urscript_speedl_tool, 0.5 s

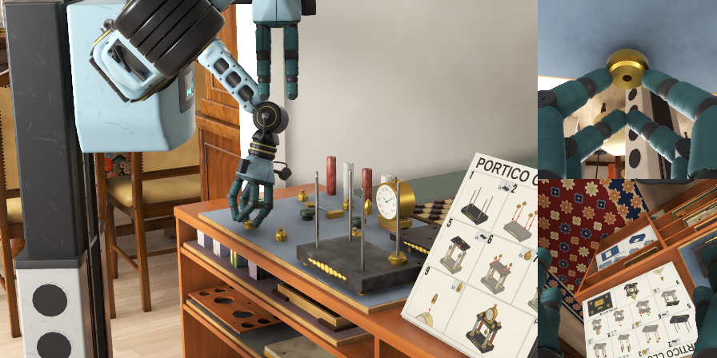R 8 179 1233, 0 100 0, 1 0 100, 112, tips 19 -66 131, 19 66 131, -19 66 131, -19 -66 131. L -64 557 1839, -27 94 -22, 61 -1 -79, 21, tips 18 18 130, 19 -19 131, -19 -7 127, -19 6 127. Base. Camera 603, -1 25 97, 100 2 0

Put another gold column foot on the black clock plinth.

speedl(in_tool([0.001, 0.000, 0.000, 0.00, 0.00, 0.00]), a=5) # right
rq_move(0) # right
set_thumb([0.000, 0.000, 0.000]) # right
set_index([0.000, 0.000, 0.000]) # right
set_middle([0.000, 0.000, 0.000]) # right
set_ring([0.000, 0.000, 0.000]) # right
speedl(in_tool([-0.031, 0.118, -0.120, 0.00, 0.00, 0.00]), a=5) # left
rq_move(242) # left
set_thumb([0.000, -0.008, -0.003]) # left
set_index([0.000, 0.010, -0.007]) # left
set_middle([0.000, 0.011, -0.006]) # left
set_ring([0.000, -0.011, -0.006]) # left
set_base([0.000, 0.000, 0.000])
